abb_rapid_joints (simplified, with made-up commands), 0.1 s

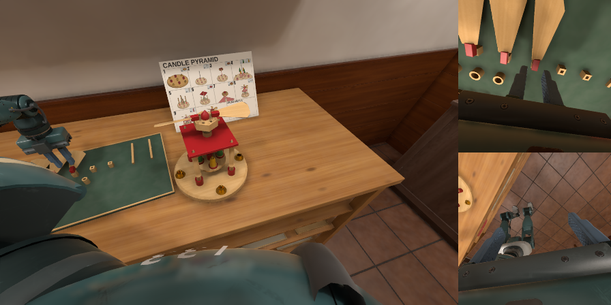R joints -16 142 43 83 -40 107 -151, 387 -286 535, 0 0 -100, 0 -100 0, 110. L joints 68 90 -95 56 -74 72 9, 270 713 76, -6 -4 -100, 71 -70 -1, 26. Torso joints 447. Base. Head 23 46. Camera 103 31 556, 64 27 -72, 39 -92 0
T_ROB_R: MoveAbsJ [-15.7,141.9,42.7,83.3,-40.4,106.9,-151.4], v10, fine, tool0;
T_ROB_R: g_MoveTo 110.0;
T_ROB_L: MoveAbsJ [68.3,89.8,-95.3,56.2,-74.2,71.8,8.7], v10, fine, tool0;
T_ROB_L: g_MoveTo 25.8;
Set_torso [446.8];
Set_base [0.0,0.0,0.0];
Set_head [22.8,45.9];

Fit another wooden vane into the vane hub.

T_ROB_L: MoveAbsJ [66.8,88.7,-96.3,55.1,-72.5,69.8,7.5], v60, fine, tool0;
Set_base [0.1,0.0,0.0];
Set_head [22.7,45.8];
